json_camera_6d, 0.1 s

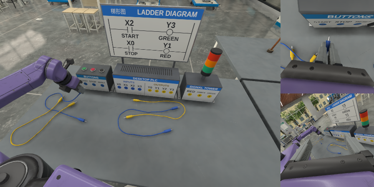R 353 43 208, -71 -48 52, 68 -27 69, 94. L -312 -17 658, 12 37 92, 94 24 -22, 11. Base. Head 20 48. Camera 1353, 0 -66 -75
{"right": {"position": [0.353, 0.043, 0.208], "rotation": [0.189, -0.839, -0.511, 0.675, -0.267, 0.688], "gripper": 0.094}, "left": {"position": [-0.312, -0.017, 0.658], "rotation": [0.307, -0.897, 0.319, 0.944, 0.243, -0.225], "gripper": 0.011}, "base": [0.000, 0.000, 0.000], "head": [0.341, 0.845]}

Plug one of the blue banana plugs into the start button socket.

{"right": {"position": [0.353, 0.043, 0.208], "rotation": [0.190, -0.839, -0.511, 0.675, -0.266, 0.688], "gripper": 0.094}, "left": {"position": [-0.317, -0.028, 0.674], "rotation": [0.160, -0.924, 0.346, 0.985, 0.129, -0.112], "gripper": 0.000}, "base": [0.000, 0.000, 0.001], "head": [0.340, 0.844]}
